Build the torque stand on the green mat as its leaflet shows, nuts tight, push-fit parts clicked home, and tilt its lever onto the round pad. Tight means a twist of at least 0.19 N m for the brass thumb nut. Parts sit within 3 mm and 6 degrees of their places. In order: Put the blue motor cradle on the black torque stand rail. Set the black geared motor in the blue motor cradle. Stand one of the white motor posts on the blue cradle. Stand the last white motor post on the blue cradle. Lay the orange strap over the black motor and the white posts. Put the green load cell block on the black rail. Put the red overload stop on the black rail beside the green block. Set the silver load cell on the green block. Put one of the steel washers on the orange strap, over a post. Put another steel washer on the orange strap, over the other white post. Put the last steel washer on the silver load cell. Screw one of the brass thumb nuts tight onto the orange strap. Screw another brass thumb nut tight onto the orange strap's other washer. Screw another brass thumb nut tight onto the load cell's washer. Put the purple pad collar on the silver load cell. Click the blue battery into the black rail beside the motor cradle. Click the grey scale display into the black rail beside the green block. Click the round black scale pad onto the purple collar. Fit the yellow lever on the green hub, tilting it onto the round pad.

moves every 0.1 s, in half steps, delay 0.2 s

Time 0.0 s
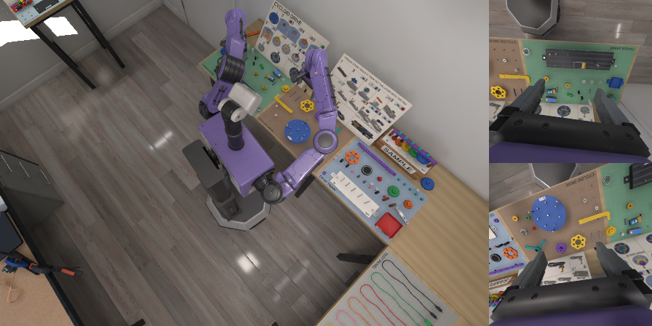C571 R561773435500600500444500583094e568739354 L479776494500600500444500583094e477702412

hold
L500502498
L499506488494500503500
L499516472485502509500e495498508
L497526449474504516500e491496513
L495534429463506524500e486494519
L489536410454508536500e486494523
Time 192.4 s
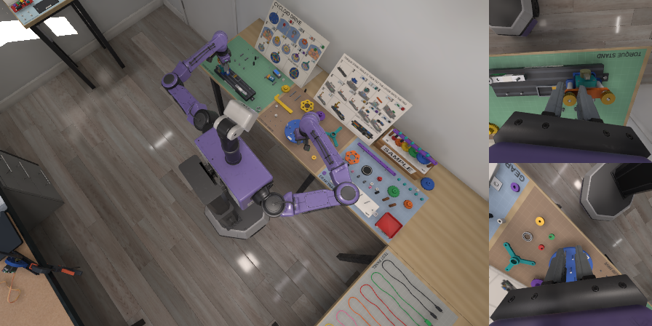C571 R558811383500600500401500486021e588761305 L459822511500600500452500588028e399774453

L480498502
L440498476
L441498464
L465500468
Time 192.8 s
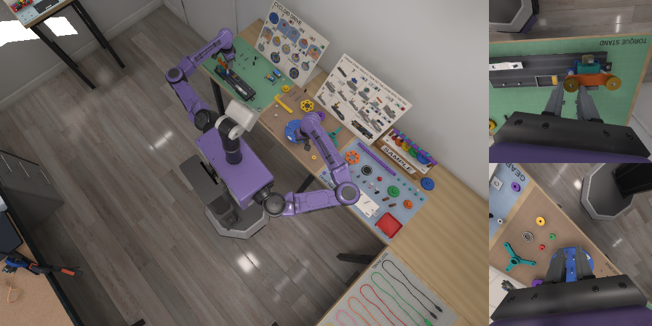C571 R558811383500600500401500486021e588761305 L459821512500600500453500588028e400773454

L503500488
L529500507
L531500515
L521498514
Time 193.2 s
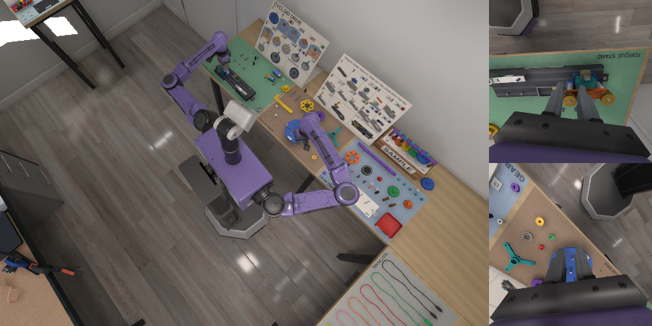C571 R558811384500600500401500486021e588761305 L458822510500600500453500588028e397775452

L509498509500500500485
hold
hold
hold
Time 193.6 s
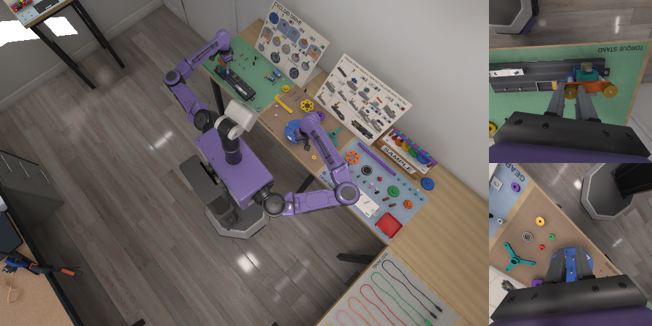C571 R558811384500600500401500486021e588761305 L460821512500600500453500588023e400773454

L500500500500526500500
L500500500500568500500
L500500500500610498500
L500500500500636498500
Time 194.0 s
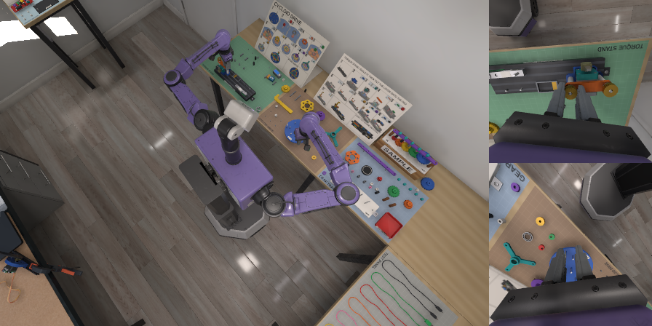C571 R558811383500600500401500486021e588761305 L460821512500600500463500593023e400774454

L500500500500646498500
L500500500500650500500
L500500500500636500500
L500500500500606500500
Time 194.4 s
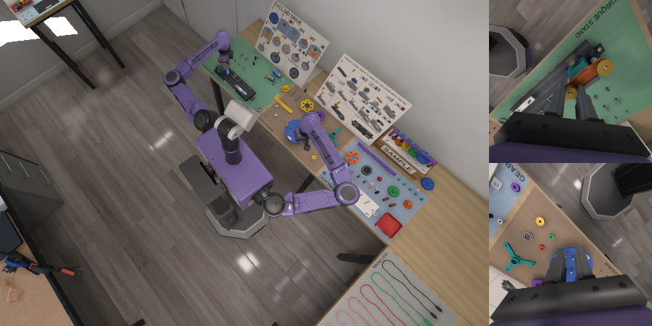C571 R558811383500600500401500486021e588761305 L460822512500600500546500589023e400774454

L500500498500580500500
L500500498500562500500
L500500498500556500500
L500500500500554500500
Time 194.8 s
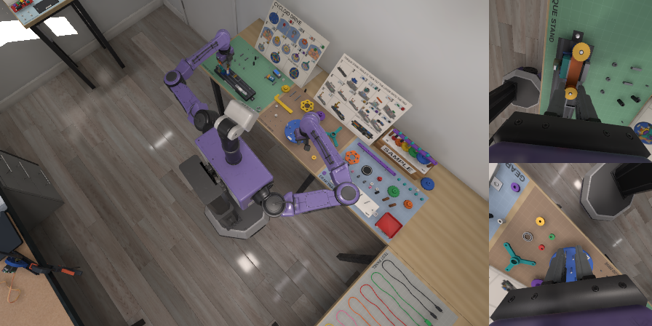C571 R558811384500600500401500486021e588761305 L460822512500600500580500560023e400774454

L500500500500552500500
L500500500500486500500
hold
hold
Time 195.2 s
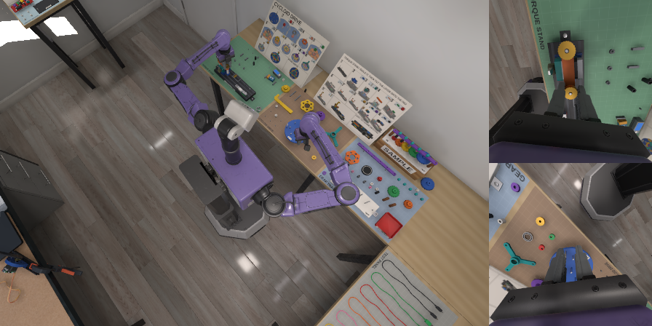C571 R558811383500600500401500486021e588761305 L460822512500600500588500548024e400774454

hold
hold
R510500483 L500500500500496500510
R524500464 L500500500500496500508
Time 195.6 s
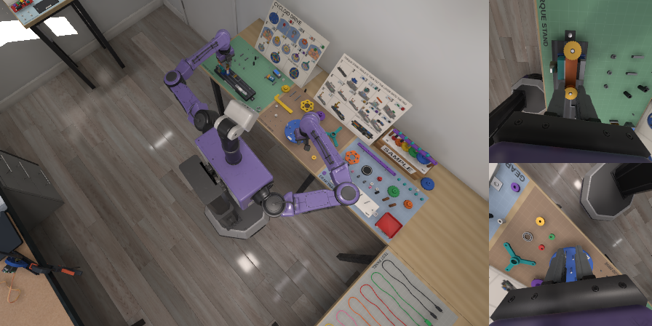C571 R558811383500600500401500486021e588761305 L460822512500600500583500556023e400774454

R543500436e503506426 L500498498500498500500
R559500411e500512398 L500498498
R571500393e495518373
R578500383e484516362 L500496498
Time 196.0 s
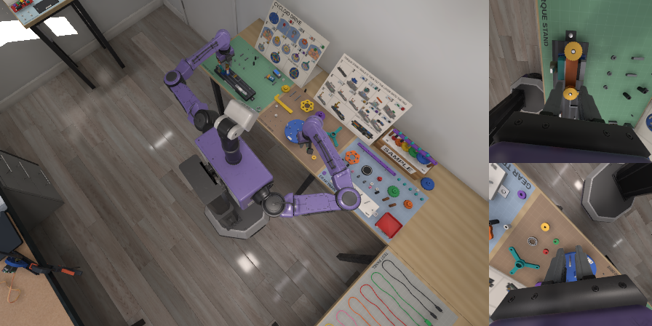C571 R563811376500600500401500486021e589762295 L460822512500600500582500557031e400775454

R580500379e473518365 L500478498
R581502377 L505460494
R581500377 L527444473500494500500
R581500377 L552442443500488500500
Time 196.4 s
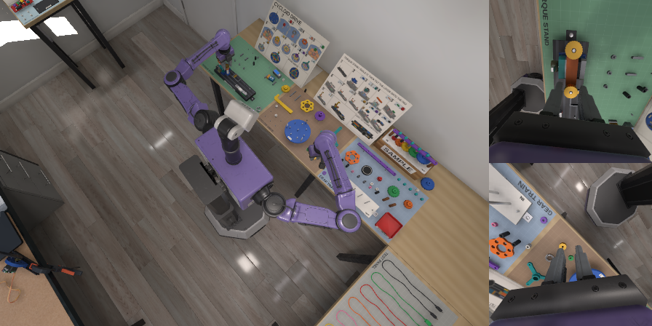C571 R577811355500600501401500486021e585765274 L460818511500600500582500557031e400774454

R581500377 L577458417500484500500
R576500381 L590476401500480500500
R564502400 L597494391500478502500
R550500423 L600502387500478500503
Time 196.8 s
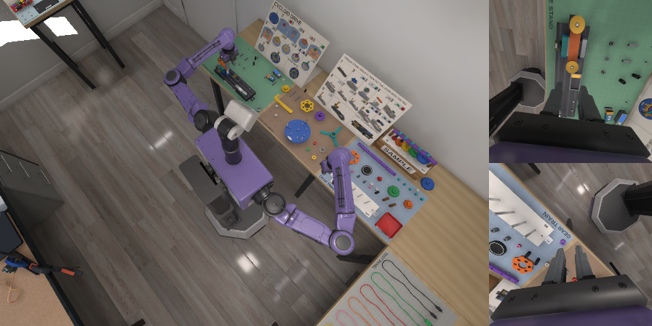C571 R588811338500600501401500486021e576766256 L470812501500600500578499563031e401772455

R531500453 L602506386498478500500
L604508386498478500500
R507500491 L604508386498478500500
L604508386498478500500
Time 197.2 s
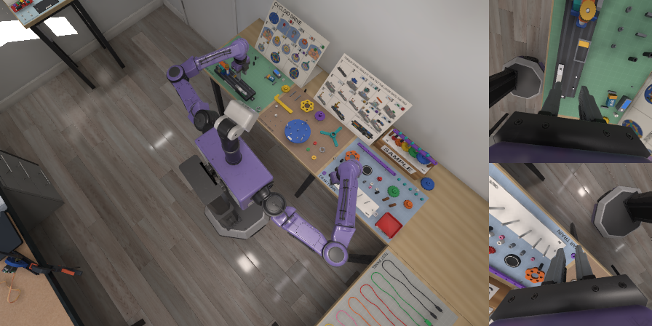C571 R595811329500600500401500486021e571767249 L488812481500600501569500573034e407767458

L602508386498478500500
L602508384498476498500
L602508384498476498500
L604508384498476498500e613444517
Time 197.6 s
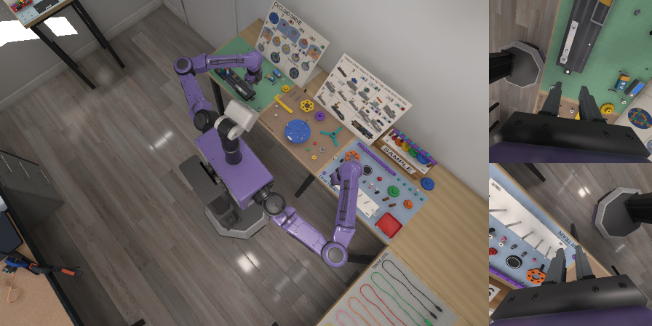C571 R595811328500600500401500486021e571767249 L502813466499600501560500580034e419759463

L604506386498478498500e620446510
L604506386498478498500e629450501
L604506386498478498500e634452491
L604508384500478498500e639456480
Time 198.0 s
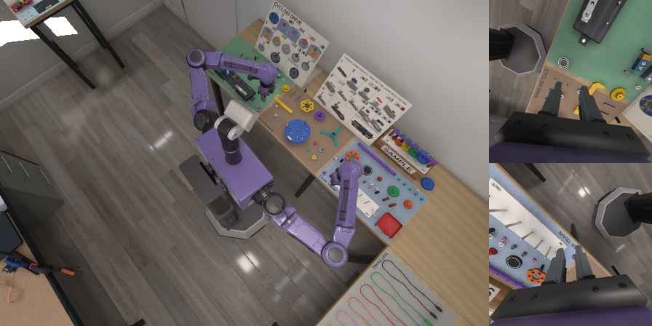C571 R595811328500600500401500486021e571767249 L518814448500600500550500587034e437749465

L606508384500478498500e640460470
L604508384498478498503e639466458
L606506384498478498500e636472449
L604506384498476498500e633480439
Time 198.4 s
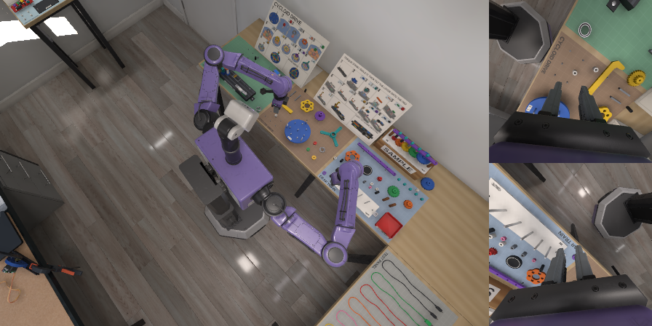C571 R595811328500600500401500486021e571767249 L537815428499600501538500593037e459743461

L606506384498476498500e630486429
L606506384498478498500e625494420
L606506384500478498500e617498411
L604506384500478498500e612506405
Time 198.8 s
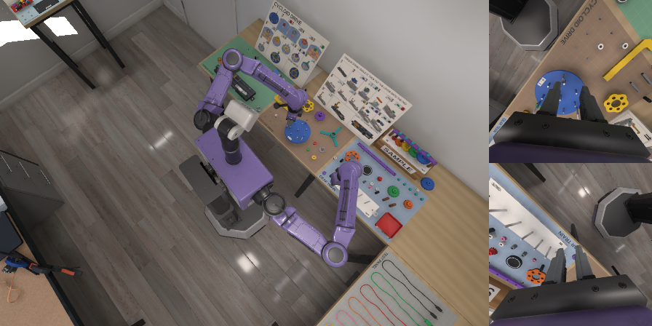C571 R595811328500600500401500486021e571767249 L551816413499600500527500596037e480740451

L604506384500478498500e605512396
L604508384498478498500e598520389
L604516386498478498500e592534383
L601528392498478496500e582544382
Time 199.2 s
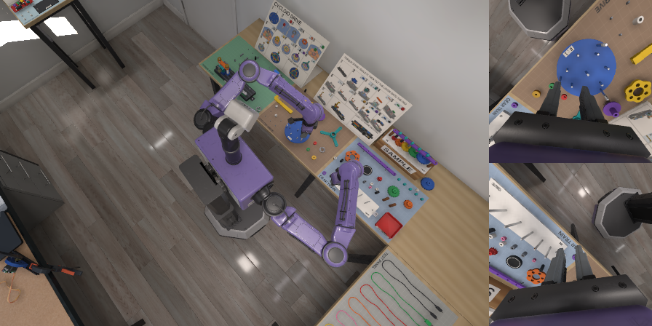C571 R595811328500600500401500486021e571767249 L569817392498600500514500599037e498741435

L586558406500482496500e571562393
L568586426500486496500e557574411
L543594452
L525584474498494496500
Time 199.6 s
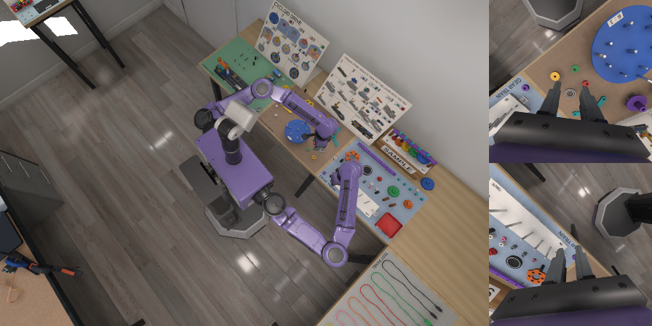C571 R595811328500600500401500486021e571767249 L582827378499600500504500600037e510750418

L513556489
hold
L502512498500500498500
L500504500
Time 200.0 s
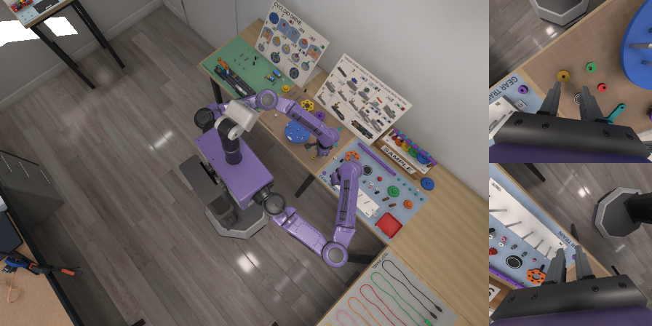C571 R595811328500600500401500486021e571767249 L584835376500600500502500600037e513756413

hold
hold
L489506493500502500500
L478514482500504500500
L472524477500506500500
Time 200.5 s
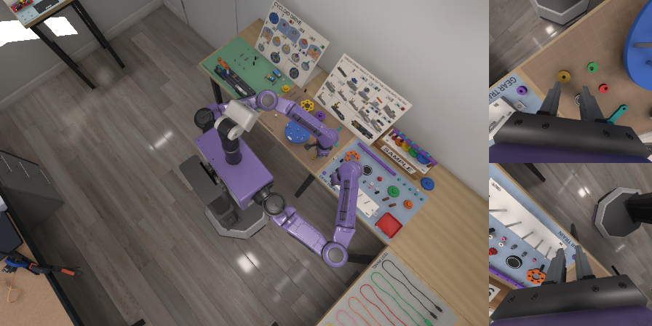C571 R595811328500600500401500486021e571767249 L584836376500600500502500600037e513756413

L476532479
L483530488
L491522493
L496512498
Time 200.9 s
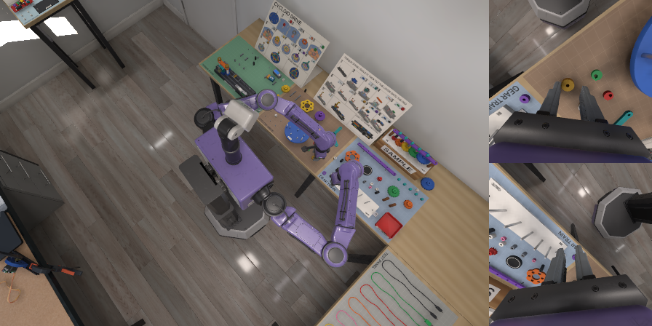C571 R595811328500600500401500486021e571767249 L580839373500600500505500600037e513756414

hold
hold
L500500500500500500477
hold
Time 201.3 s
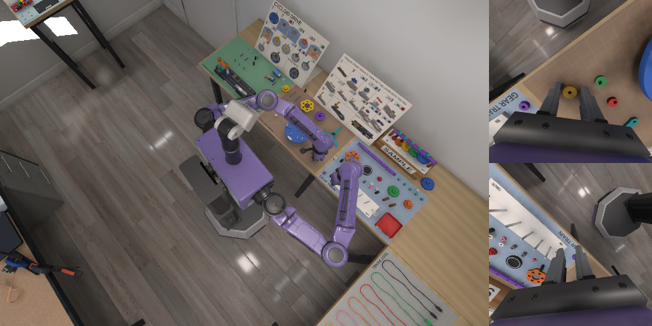C571 R595811328500600500401500486021e571767249 L580842372500600500505500600037e513757413

hold
hold
R500502502 L500498500
R499510510500506500500 L500484500
R496524522500512500505 L498466504e495486510
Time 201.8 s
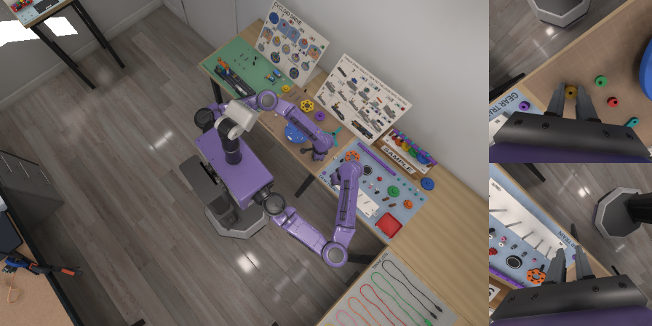C571 R595811328500600500401500486021e571767249 L580842372500600500505500600024e513757413

R494544538500522500500 L486444519
R491562553500532500506 L472426537
R489574567500538500500 L458416556
R489580573500542498504e538522558 L449414569e448432573
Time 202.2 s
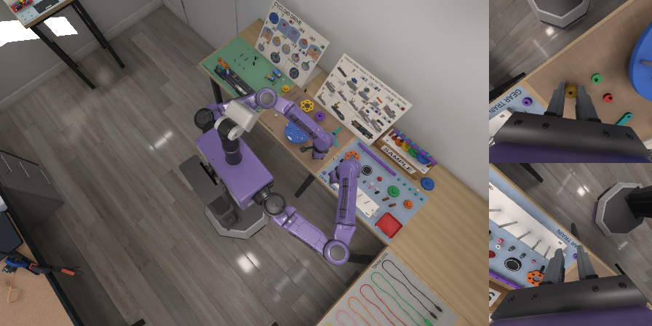C571 R594818334499600500400499499029e574768252 L578833375501600500505500600024e511752417

R488582575500544498500e538528562 L444414575e442438577
R487580571502542498500 L444420573
R490568561502536500500 L452434559
R491552545502528500500 L463450545
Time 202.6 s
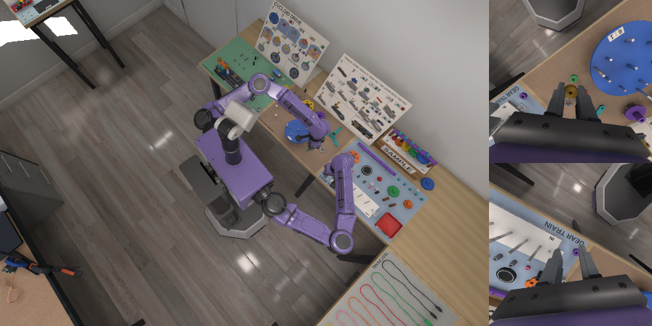C571 R593830345500600499402500519033e580771262 L570821385501600500505500600024e502742429

R495532528 L477468528
hold
hold
R500502502
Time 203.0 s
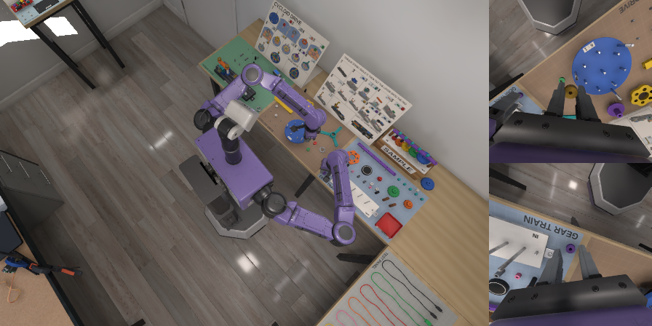C571 R592836350500600500405500531033e583773267 L566815391500600500505500600024e497737433

hold
hold
R500510500 L489492513
R502520498 L473486527500498500500
R502528498 L448490555500496500500e449484549
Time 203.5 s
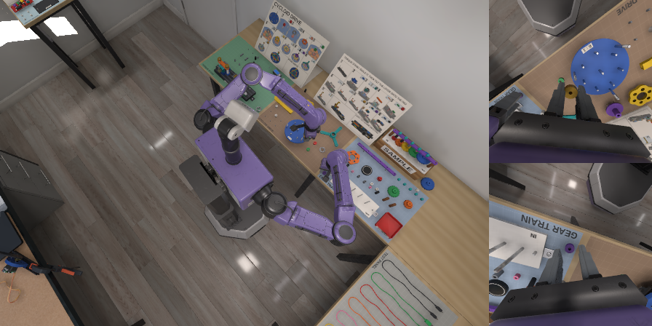C571 R592837351500600500405500531033e583773267 L565814392500600500505500600024e496737434

R500528498 L428498577500492500500e429488567
R500522500 L412506596500492502500e412492580
R500514500500500498477 L403512603500490502500e402496579
R498508500 L399516604500490502500e394502576
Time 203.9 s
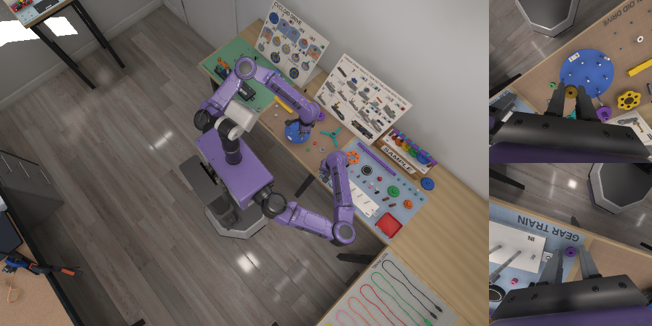C571 R592841350500600500405500531033e583775268 L556814402501600500502500600024e486735443

L399518606500490502500e386508571
L399518606500490502500e381514564
L397520606500490502500e378520556
L399520606502490502500e374528550
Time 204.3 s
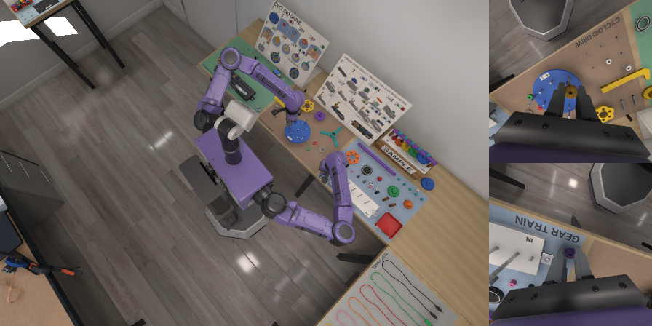C571 R592842350501600500405500531019e583775267 L540816419501600500497500600024e469735455

L399520606502490502500
L399518606500490502500
R500502500 L399518606500490502500
R500496500 L399518606500490502500e366560517
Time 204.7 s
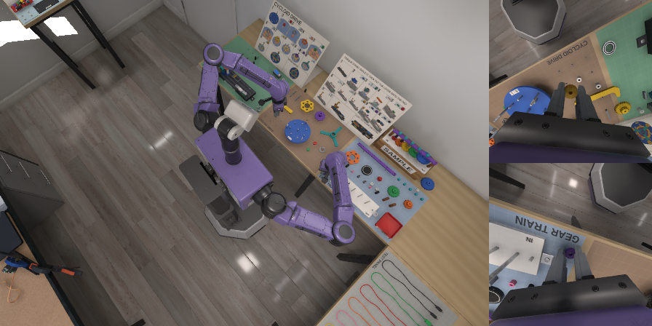C571 R592842350501600500405500531019e583775267 L523819438501600500491500600024e448740462

R500490500 L399520606502492502500e369570507
R500482500 L399520608502490502500
R500478500 L397520608502490502500
L399520606500490502500
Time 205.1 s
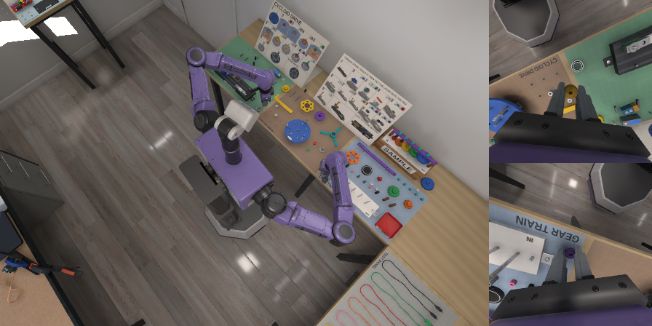C571 R592840350500600500405500531019e583774267 L507822455501600500485500599024e427750464

L403520603500492502500
L417518586500492502500
L435514568502494502500
L460508542
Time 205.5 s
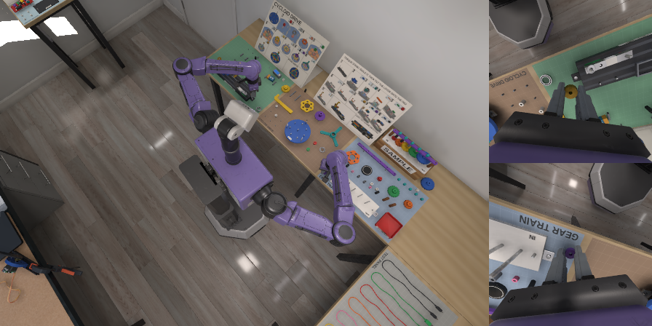C571 R592839350500600500405500531019e583774267 L494825469501600499481501598024e410764460

L478504522
hold
hold
hold
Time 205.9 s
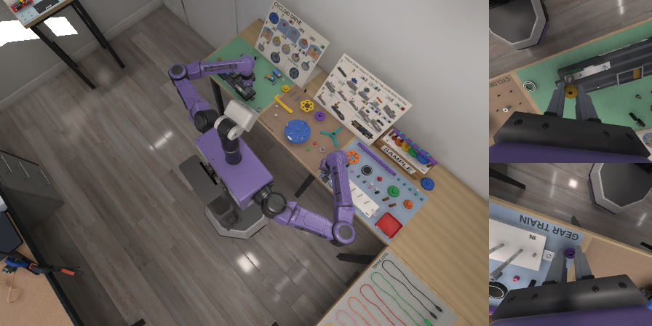C571 R592839350500600500405500531019e583774267 L489826474500600500480500598024e406769458

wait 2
L498500498
L494502495
L491502493
L489504491
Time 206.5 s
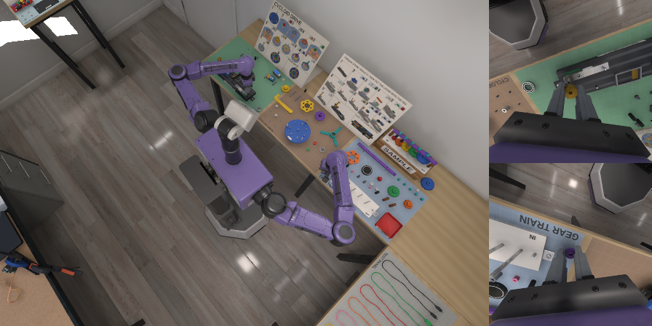C571 R592839350500600500405500531019e583774267 L489826474500600500480500598024e406770458

L489504493
L491506493
L494506495
L496508498
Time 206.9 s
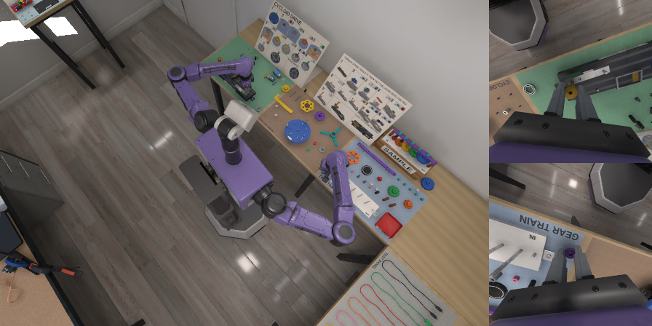C571 R592839350500600500405500531019e583774267 L487826473500600500480500598024e404772457

L498510498
L500510500
L500512500
L500512500
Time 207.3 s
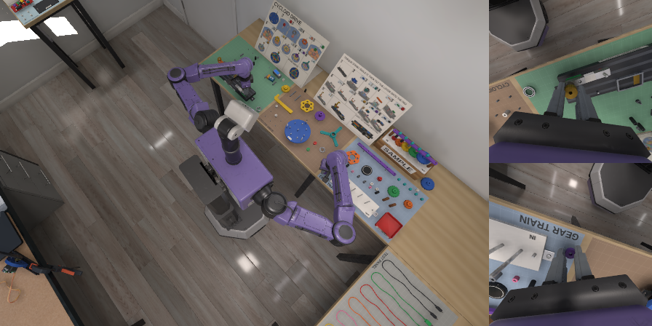C571 R592839350500600500405500531019e583774267 L487828472500600500480500598024e404773457

L500510500
L500510500
hold
hold
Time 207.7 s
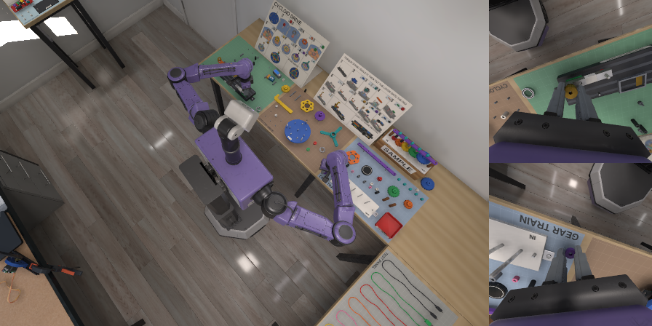C571 R592839350500600500405500531019e583774267 L487829472500600500480500598024e404773457

hold
L500502502500546500500
L500504500500592500500
L500504500500630500500
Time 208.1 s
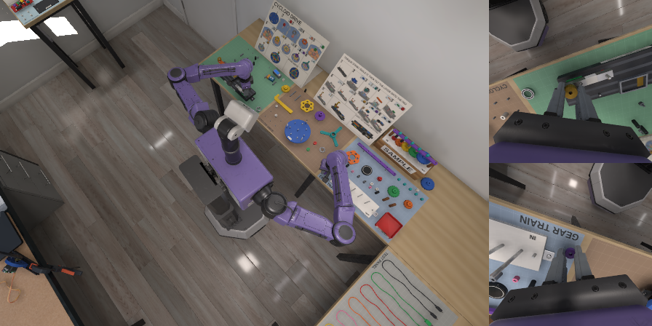C571 R592839350500600500405500531019e583774267 L487830472500600500490500600024e404772457

L498504500500646500500
L498504502500650500500
L498504502500652500500
L498504502500654500500
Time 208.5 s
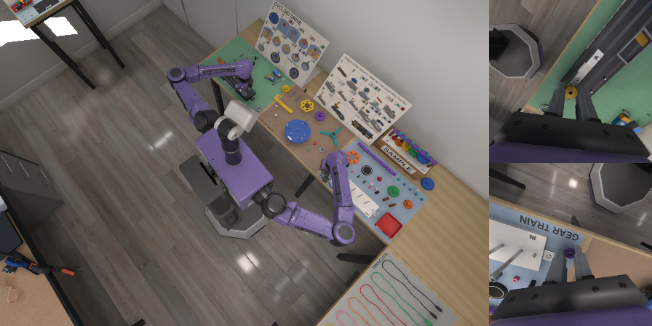C571 R592839350500600500405500531019e583774267 L487830472500600500554500584024e404773457

L500504502500654500500
L500504502500654500500
L500504502500646500510
L500504502500608500504
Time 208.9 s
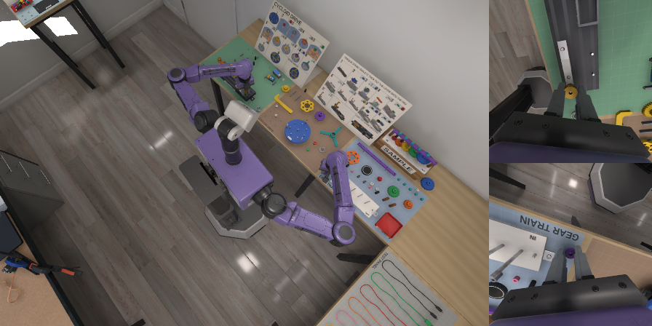C571 R592839350501600500405500531019e583774267 L486830472500600500600500507024e404773457

L500502502500564500500
hold
L498498500
L496498502
